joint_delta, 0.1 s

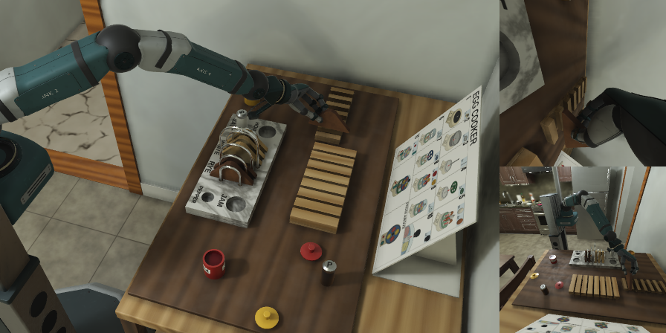R joints 49 67 61 -7 -66, 574 -635 84, -5 -79 -61, 100 -4 -3, 9, tips 15 34 124, 21 59 126, 4 59 126. Torso joints 715. Base. Camera -528 -807 1066, 64 22 -73, 32 -95 0

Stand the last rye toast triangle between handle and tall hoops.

R500429557514500491t501504499i500497499m500499499 B500500500
